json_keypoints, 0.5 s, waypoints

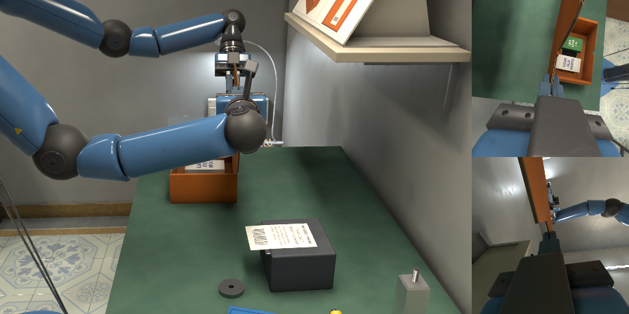R 649 -117 254, 17 98 0, -98 17 -2, 2. L 691 122 172, -11 -60 -79, -99 16 2, 6. Base. Camera 420 -1098 542, 21 90 -40, 98 -22 1
{"right": {"points": [628.2, -235.0, 253.5, 659.8, -118.7, 254.1, 638.3, -114.9, 253.6]}, "left": {"points": [703.9, 194.5, 266.4, 677.9, 124.1, 171.8, 703.9, 120.0, 171.4]}, "base": [0.0, 0.0, 0.000]}

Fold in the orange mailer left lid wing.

{"right": {"points": [614.3, -231.9, 250.1, 643.8, -115.3, 254.6, 626.0, -112.2, 245.9]}, "left": {"points": [703.6, 194.5, 266.6, 680.9, 123.6, 172.0, 700.7, 120.5, 171.7]}, "base": [-0.1, 0.1, 0.000]}
